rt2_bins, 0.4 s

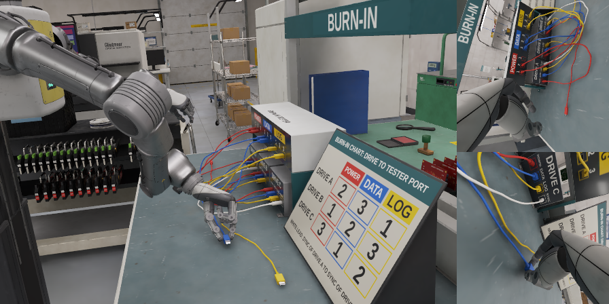R 556 -264 22, 3 -58 -81, 100 6 0, 2, tips 17 38 134, 17 64 136, 7 48 71, -11 45 62. L 508 417 208, 34 46 -82, -80 60 0, 11, tips 15 -31 134, 16 -70 135, 7 -47 80, -11 -43 71. Base. Camera 459 -1206 523, 12 95 -28, 99 -15 -7

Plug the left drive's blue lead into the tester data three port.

0 128 150 178 128 128 156 255 127 120 131 126 135 131 128 129 126 128 130 127 128 128 128 128 128 128 229 128 128 128 128 128 128 128 128 128 128 128 128 128 128 128
